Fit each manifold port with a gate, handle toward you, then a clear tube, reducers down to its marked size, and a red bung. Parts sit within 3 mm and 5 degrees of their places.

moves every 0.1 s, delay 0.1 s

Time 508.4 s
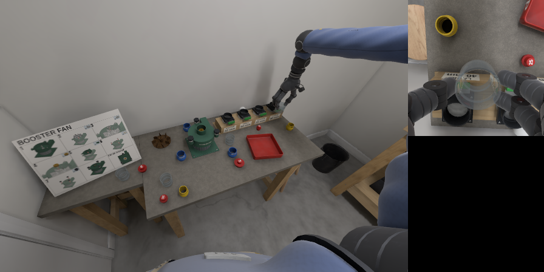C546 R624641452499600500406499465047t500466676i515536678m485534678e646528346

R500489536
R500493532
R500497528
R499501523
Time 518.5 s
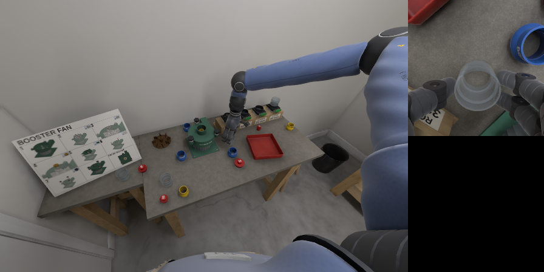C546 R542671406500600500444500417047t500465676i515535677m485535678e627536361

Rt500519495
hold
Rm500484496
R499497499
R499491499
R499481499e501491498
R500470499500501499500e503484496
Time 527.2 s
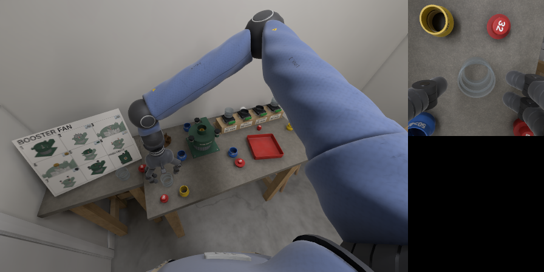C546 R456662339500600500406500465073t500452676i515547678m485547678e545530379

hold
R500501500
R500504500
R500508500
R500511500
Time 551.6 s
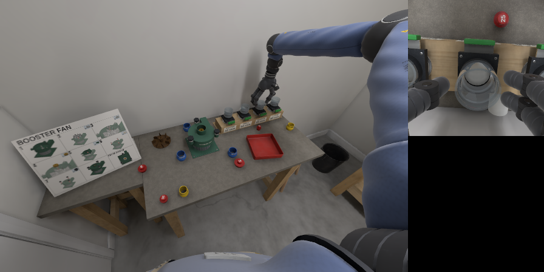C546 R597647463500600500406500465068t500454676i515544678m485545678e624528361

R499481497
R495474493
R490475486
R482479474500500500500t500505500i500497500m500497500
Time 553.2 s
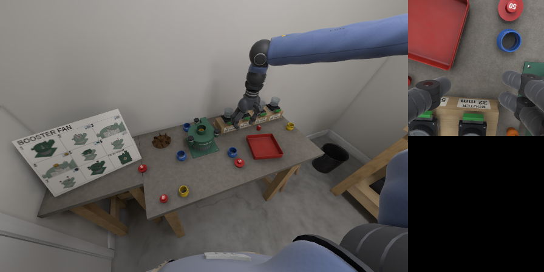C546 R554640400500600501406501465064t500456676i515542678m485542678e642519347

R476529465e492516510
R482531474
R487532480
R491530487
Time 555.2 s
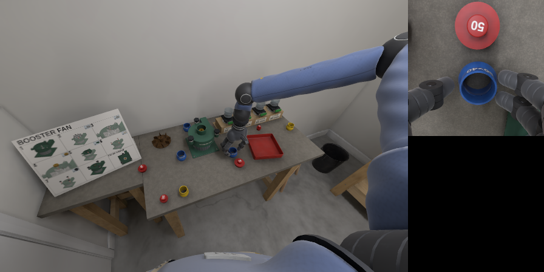C546 R544673384500600500406500465053t500461676i515537678m485537678e635537356

Rt500507499i500495499m500495499
Rt500506500i500493500m500493500
Rt500511500i500489500m500489500
Rt500501500i500499500m500499500
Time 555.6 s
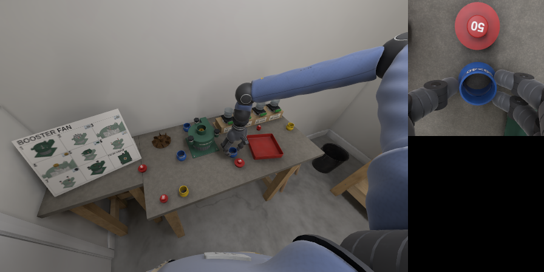C546 R544673384500600500406500465040t500468676i515530678m485530678e635537356

Rt500508498i500495499m500495499
Rt500515495i500490497m500490497
Rt500518494i500487496m500487496
Rt500519494i500484496m500485496
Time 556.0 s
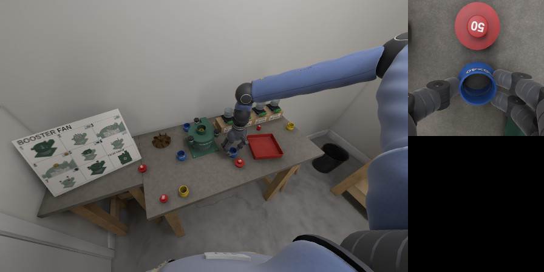C546 R544673384500600500406500465037t500470676i515530678m485529678e635537356

hold
hold
R499490499
R499481500
R499471502e504484495
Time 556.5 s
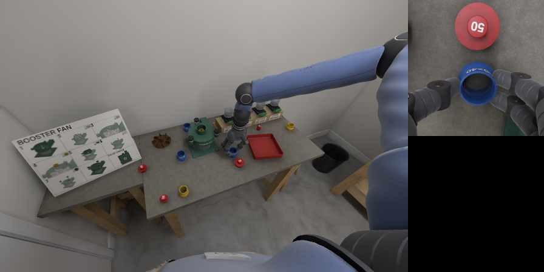C546 R544672384500600500406500465037t500470676i515529678m485529678e635537356

R499463505e502479495
R499454512e502476494
R498450521e499475495
R498451533e492476499
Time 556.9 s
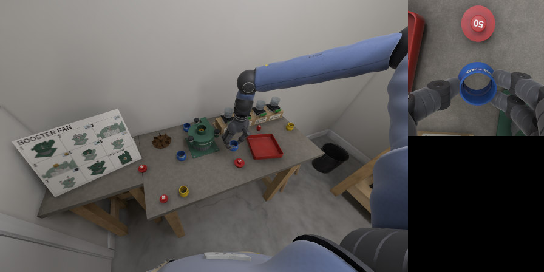C546 R543658386499600500406500465037t500470676i515529678m485529678e636528353

R497455543e487479503
R496462549e483483507
R497470550e479487510
R497476550e476490512
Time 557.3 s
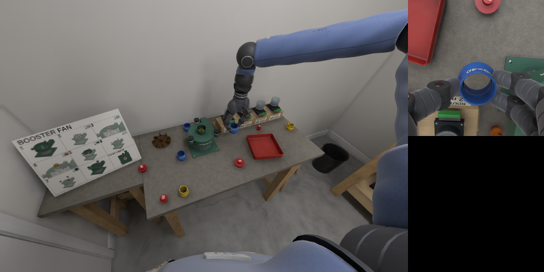C546 R543639404499600500406499465037t500470676i515529678m485529678e632518354

R497480547
R497484543
R497487540
R497491536
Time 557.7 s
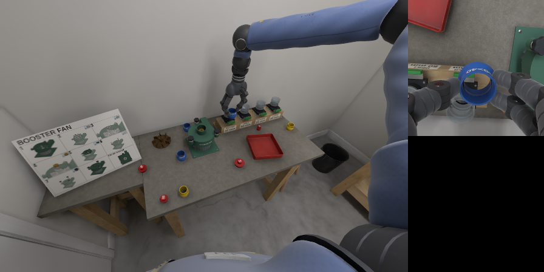C546 R542631424499600499406499465036t500470676i515529678m485529678e623515358

R497494532e477498511
R498498527e480501510
R498501523e482505510
R499507514
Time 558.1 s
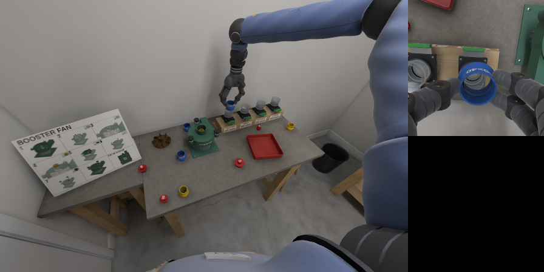C546 R541629439500600499406499465036t500470676i515529678m485529678e614514362

R499509508
R500506502
hold
R499499498
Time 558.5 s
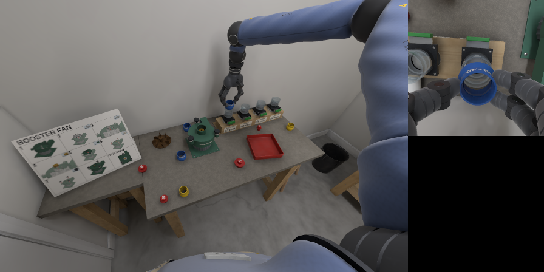C546 R541632443500600500406500465036t500470676i515529678m485529678e611516364

hold
hold
hold
R499499499
R500501498499500500500
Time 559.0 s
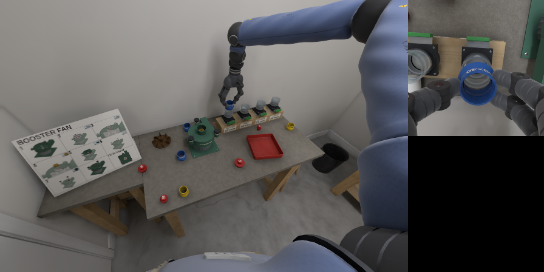C546 R541633443500600500406500465036t500470676i515529678m485529678e611516364

R500503498
R500505498
R499504499
R499503499500500501500
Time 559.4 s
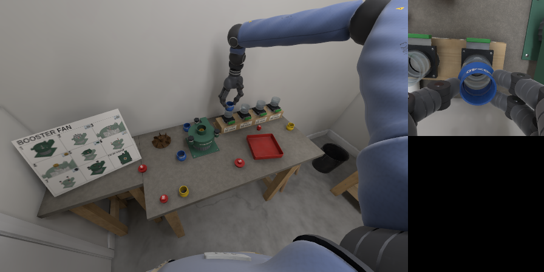C546 R541635443500600499406499465036t500470676i515529678m485529678e611518365

R499503499
R499504498500500500500
R499504498
R499504499
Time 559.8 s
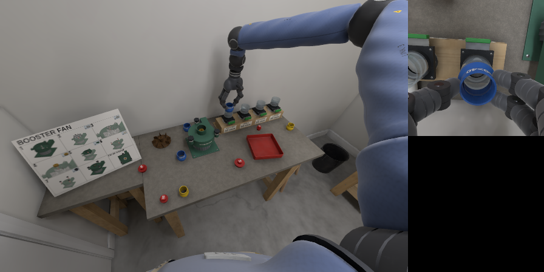C546 R541637443499600499406499465036t500470676i515529678m485529678e611519365

R499504499
R499504498
R499503498
R499502499
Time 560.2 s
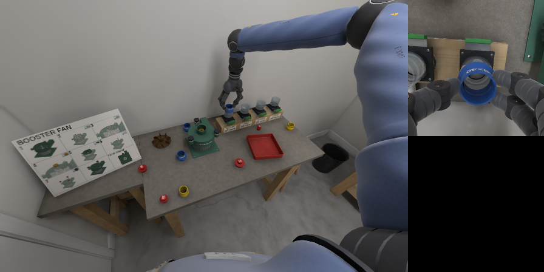C546 R541639443499600499406499465036t500470676i515529678m485529678e611520366

R499500499
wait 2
Rt500509498i500492498m500493498
Rt500499500i500499500m500499500
R500498498t500499500i500501500m500501500
Rt500498500i500503500m500503500
R500498499t500497500i500504500m500504500
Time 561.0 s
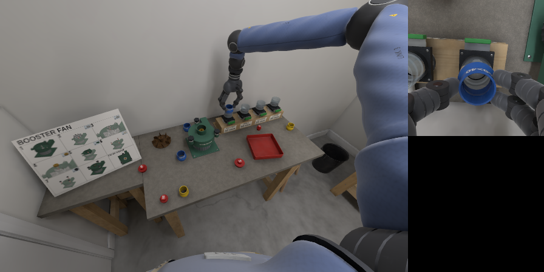C546 R541640443499600499406499465040t500468676i515530678m485530678e611521366

R499498499t500492500i500509500m500509500
Rt500491500i500508500m500509500
Rm500506500
hold
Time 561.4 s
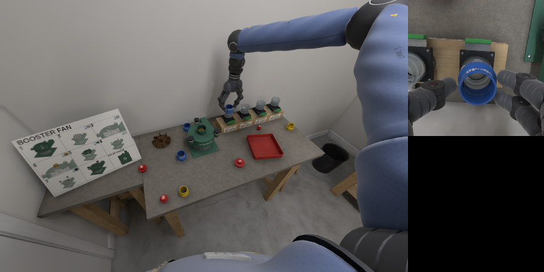C546 R541640443499600499406499465054t500462676i515538678m485537678e611520366

R499497499t500497501i500503500m500503500
R499490499
R498483499
R493477498t500499500e493489500
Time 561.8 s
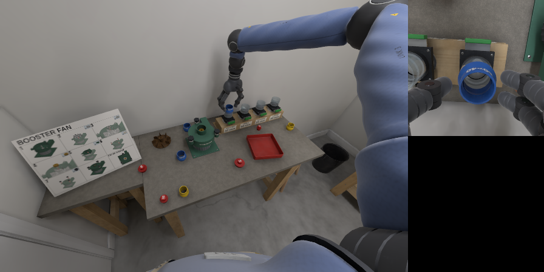C546 R541638443499600499406499465062t500457677i515541678m485541678e611520365

R485477497
R470480496
R457487495
R446494494
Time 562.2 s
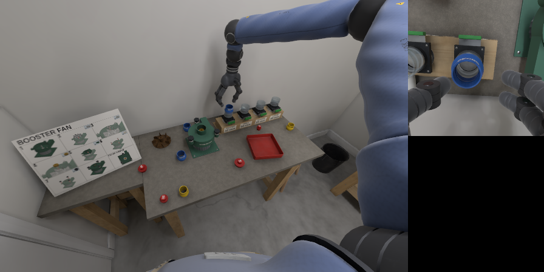C546 R532629442499600499406499465064t500456677i515542678m485542678e604515367

R439498494501500500500e459502514
R436501493e456501513
R436503492
R438509492501500500500
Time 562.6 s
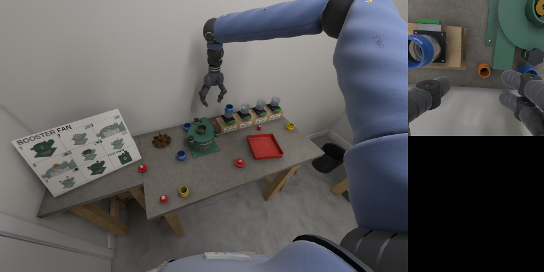C546 R511629441499600500406499465064t500456677i515542678m485542678e591514371

R442516494502500501500
R449525494e461518510
R457530495e463521509
R466534496
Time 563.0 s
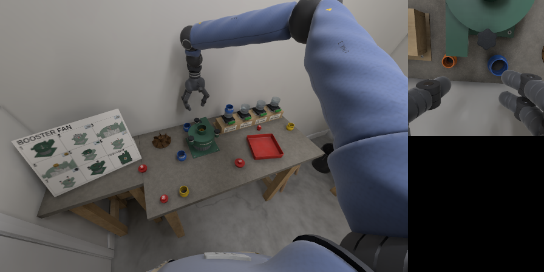C546 R485638438499600501406500465064t500456677i515542678m485542678e569521377

R475536497502500500500
R484536497
R489534497
R494530498
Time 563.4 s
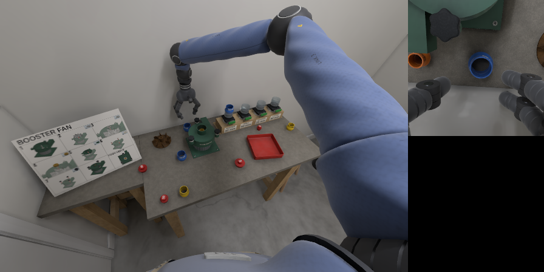C546 R476651437500600502406500465064t500456677i515542678m485542678e562529378

R496526498
R498521499
R499517499e497511501
R499509499
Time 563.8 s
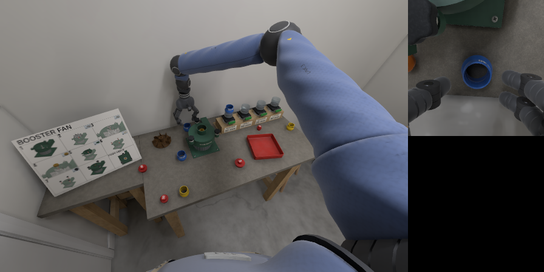C546 R474663437499600502406500465064t500456677i515542678m485542678e560537380

hold
hold
hold
hold
R500499499
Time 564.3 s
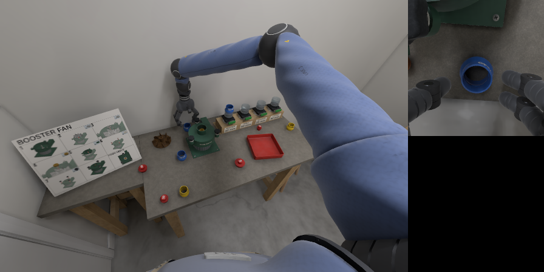C546 R474666437499600503406500465064t500456677i515542678m485542678e559538380

hold
R500499499
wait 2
R500502498
R500506498
R500510499
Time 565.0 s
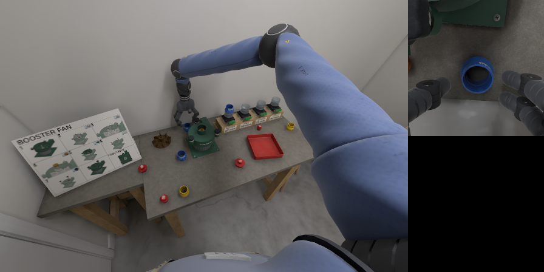C546 R474666437499600503406500465064t500456677i515542678m485542678e559538380

R500512499t500504500i500496500m500496500
R500511499t500505500i500495500
R500508499t500505500i500495500m500495500
R499504498t500505500i500495500m500495500
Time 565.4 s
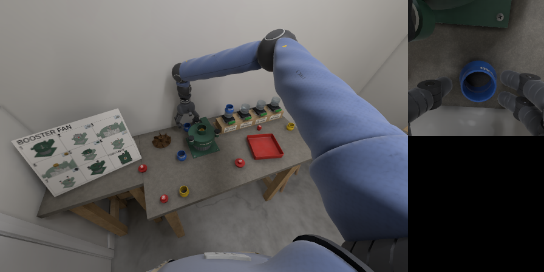C546 R474672437499600503406500465057t500460677i515539678m485539678e559542380

Rt500501500i500499500m500499500
Rt500506499i500495499m500496500
Rt500504500i500496500
Rt500512500i500488500m500489500
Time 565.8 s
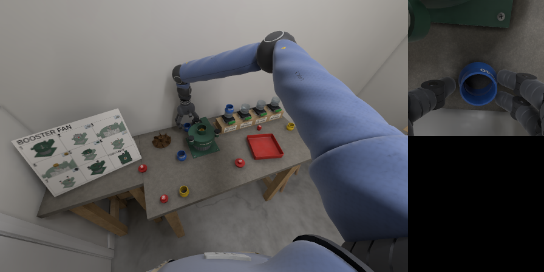C546 R474673437499600503406500465051t500463677i515536678m485536678e559543380

Rt500507500i500494500m500493500
Rt500506498i500496499m500495499
Rt500512496i500491497m500492498
Rt500516494i500488496m500489496
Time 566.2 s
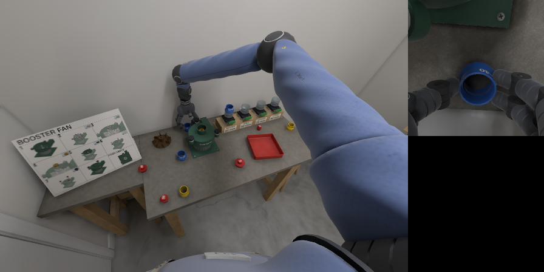C546 R474673437499600503406500465039t500469677i515530678m485530678e559543380

Rt500512496i500491497m500492497
Rt500513496i500489497m500490497
Rm500490498
Rt500514496i500488497m500489498
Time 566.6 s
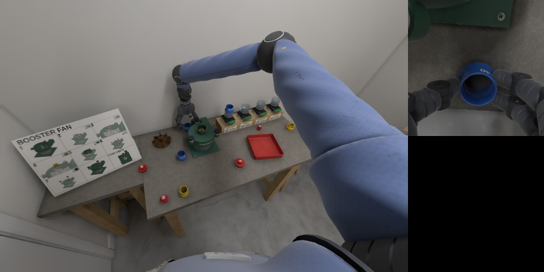C546 R474673437499600503406500465037t500470676i515530678m485530677e559543380

Rt500513497m500490498
R500497499i500489497
R500490499
R500480499
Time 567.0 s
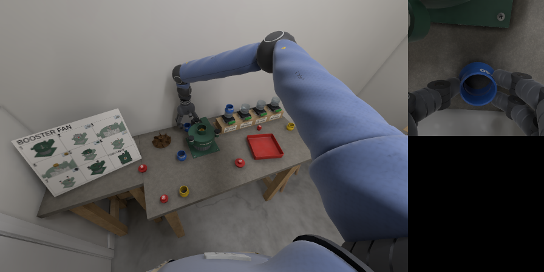C546 R475673437499600503406500465037t500470676i515530678m485530678e559542380

R501468499
R502458500e505476497
R506447501t500514495i500488497m500489497e507469496
R511440502t500513496i500489498m500490498e511465494
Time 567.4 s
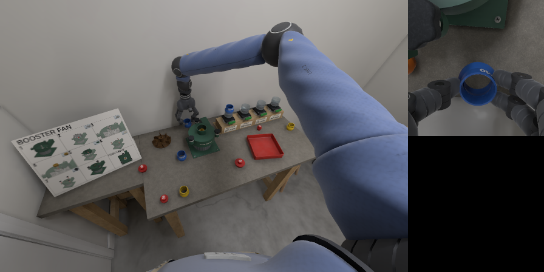C546 R475661437499600503406500465037t500470676i515530678m485530678e562535379

R519437504t500514495i500488497m500489497
R528440505t500516495i500486497m500487497
R538447507t500518494i500485496m500486496
R547455509i500484496m500485496e531473489
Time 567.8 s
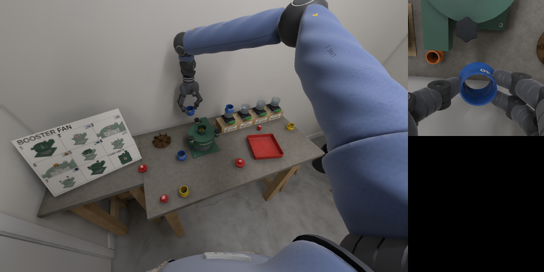C546 R483636439499600504406500465037t500471676i515530678m485530678e570520376

R555467511t500518494i500484495e531469486
R560477513e533475486
R563488513t500516495i500486496m500487496e536489488
R565495513t500512496i500489497m500490497e537499490
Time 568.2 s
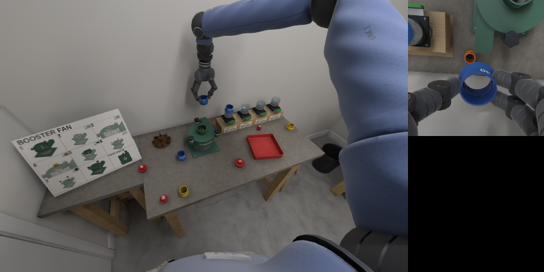C546 R505622444498600503406500465037t500471676i515530678m485530678e585508370

R565499513e535504491
R565499513e533504491
R564500513t500513496e530505491
R564500513e528506491
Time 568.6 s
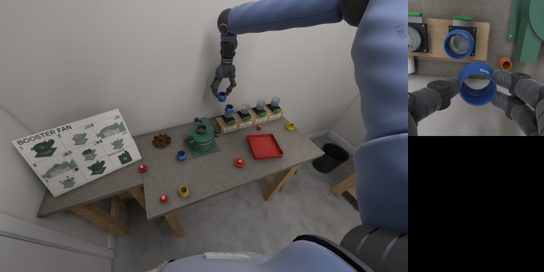C546 R533622450498600502406499465037t500470676i515529678m485529678e601507365

R564500513t500514496i500488497e529513492
R563500512e526513493
R560502512t500513496i500489497e521510493
R555503511t500515495i500488496m500489497e515508495
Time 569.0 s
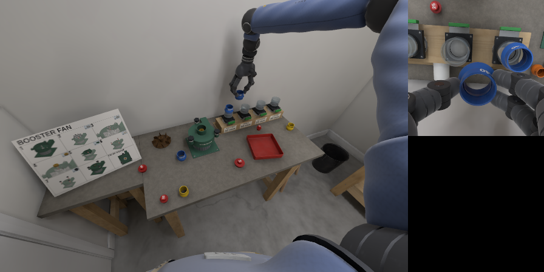C546 R560622456498600502406499465037t500470676i515529678m485529678e615510361

R550503510t500514496i500488497e512508496
R545504508t500513496i500489497m500490497e510510498
R540505507e508510499
R535508506e504510501
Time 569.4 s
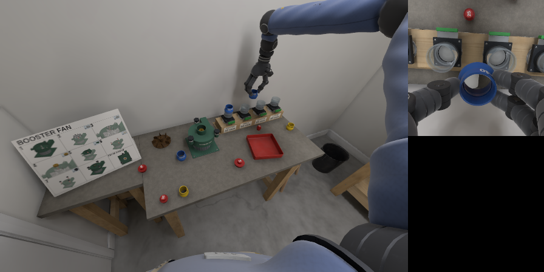C546 R582624461498600502406499465037t500470676i515529678m485529678e621512358

R528509506
R522510504
R514511502
R508511500
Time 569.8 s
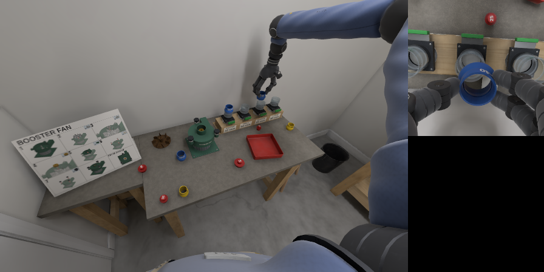C546 R595629463498600502406499465037t500470676i515529678m485529678e624515358

R503507499
hold
R498498498501500500500
hold
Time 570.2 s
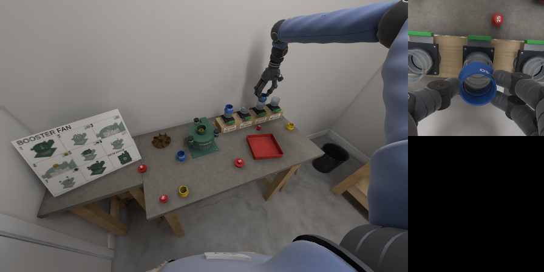C546 R597633464499600502406500465037t500470676i515529678m485529678e625517358

hold
hold
hold
R499499498
R499501498
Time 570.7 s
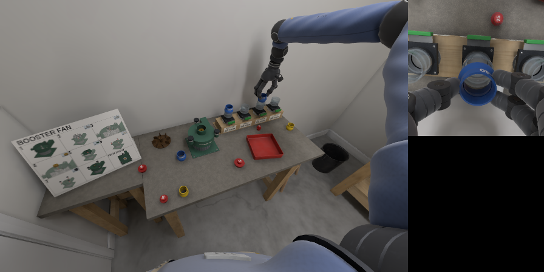C546 R597633464499600503406500465037t500470676i515529678m485529678e625517357

R500503497
R500504497
R499503498
R498503499
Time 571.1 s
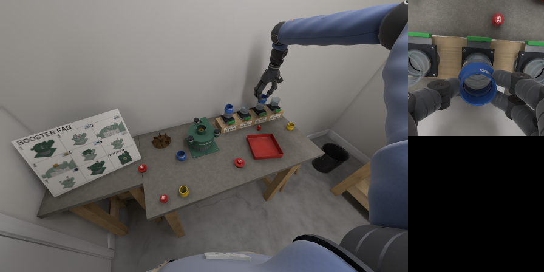C546 R597635463499600503406500465037t500470676i515529678m485529678e626518357

R499503499
R499503498
R499503498
R499504499
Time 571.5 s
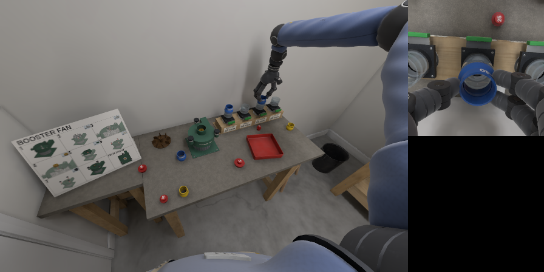C546 R597637463499600503406500465037t500470676i515529678m485529678e626520358

R499504499
R499504499
R499503498e499513504
R499502498e499513504
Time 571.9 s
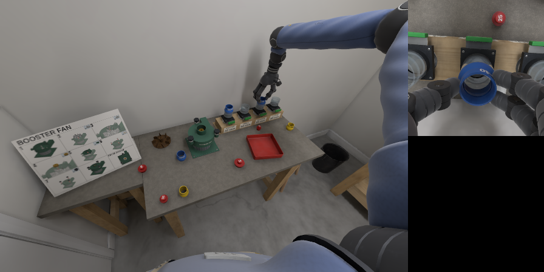C546 R597640463499600503406500465037t500470676i515529678m485529678e626521358

Re498511504
Rt500515495i500488496m500489497
Rt500517495i500486497m500487497
R499500499t500519494i500485496m500486496
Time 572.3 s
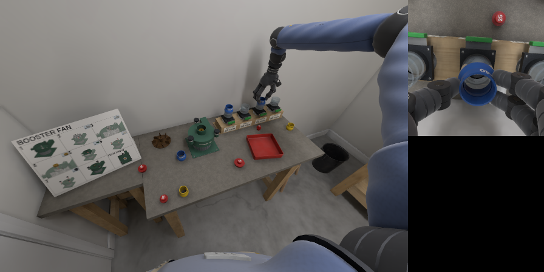C546 R597640464499600503406500465037t500470676i515529678m485529677e627524358

hold
Rt500510497i500492498m500493498
Rt500499500i500499500m500500501
R500499498t500498500i500501500m500502500
R500498498t500497500i500503500m500503500
Rt500497500i500504500m500504500
Rt500492500i500508500m500508500
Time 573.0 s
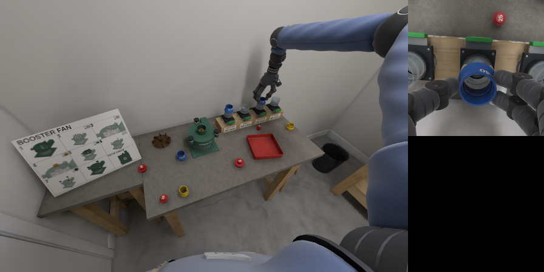C546 R597640463499600503406500465043t500467676i515532678m485532678e627524358

Rt500492500i500508500m500508500
Rm500506500
hold
hold
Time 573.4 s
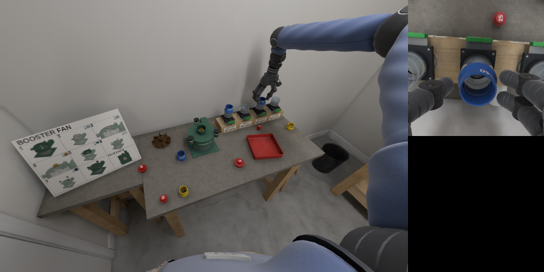C546 R597640463499600503406500465058t500459676i515540678m485540678e627524358

hold
R498498498
hold
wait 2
R500490499t500497500i500503500m500503500
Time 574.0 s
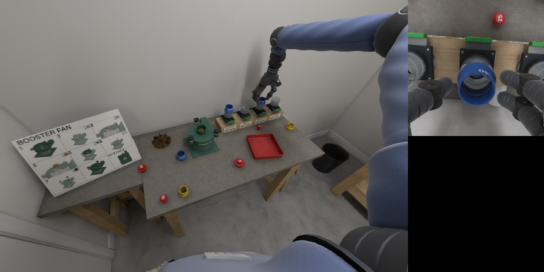C546 R597640463499600503406500465059t500459676i515540678m485540678e627523358

R498481498
R492475494500501500500i500502500
R485475489
R474480482500502500500
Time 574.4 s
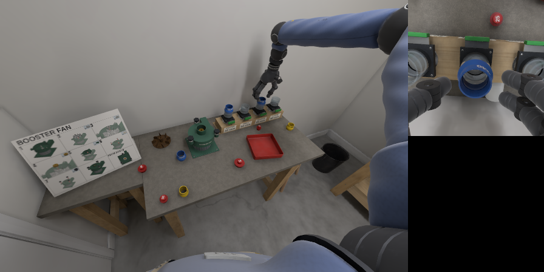C546 R596634462499600503406500465064t500456676i515542678m485542678e628521357

R463487474499503500500
R453492468499504500500e499494499
R447495465499505500500
R444497463499506500500
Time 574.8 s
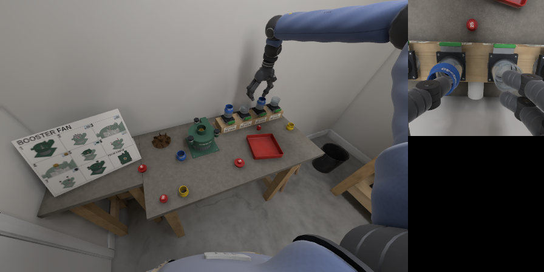C546 R579628451499600503405500470064t500456676i515542678m485542678e629516354

R444499462499506500500
R444500462499506501500e490502507
R444501462499507501500e487500508
R443501462498507501500e480491509
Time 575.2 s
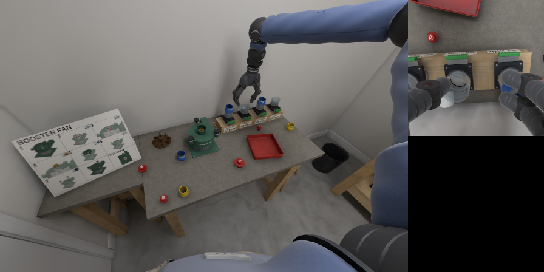C546 R559628438500600503402501478064t500456676i515542678m485542678e628516355

R444502462498507501500e476489510
R443501463499508501500e476494511
R444501462499508501500e478501512
R445502462499507501500e474503514
